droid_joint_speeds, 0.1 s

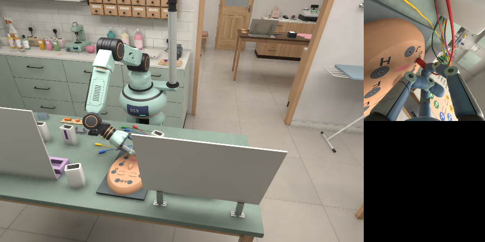R joints 4 51 84 70 63 -137, 580 164 71, 10 83 -54, 6 54 84, 15, tips 0 28 102, 8 6 144, -7 6 144. Torso joints 284. Base. Camera 1332 418 755, -84 -8 -54, -12 99 4

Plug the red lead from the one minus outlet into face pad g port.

[0.00, -0.03, 0.03, 0.00, 0.00, -0.01, 1.00, 0.000, 0.000, 0.000, 0.004, 0.018, 0.005, 0.000, 0.000, 0.000, 0.001, 0.000, 0.000, 0.00]
